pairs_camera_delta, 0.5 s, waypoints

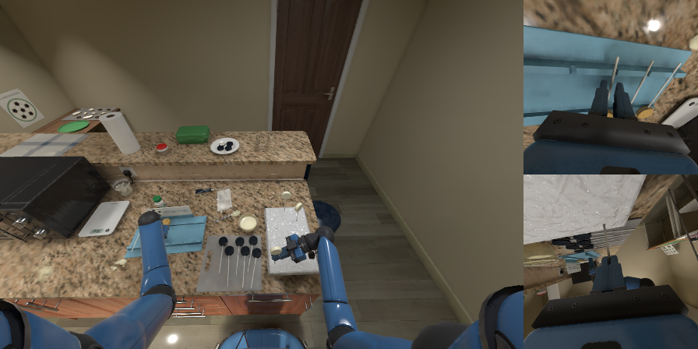R 57 347 737, -85 47 24, 16 66 -74, 3. L -506 315 867, -26 59 76, -96 -12 -24, 15. Base. Camera 1776, 0 -72 -69

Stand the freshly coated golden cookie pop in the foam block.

R: position x=+0 y=+0 z=+3 rotation rx=-1.1 ry=+0.3 rz=-0.3 grip=+12 | L: position x=-2 y=+4 z=+6 rotation rx=+0.0 ry=-0.3 rz=+0.4 grip=-9 | base forward=+0 left=+0 turn_left=+0.0
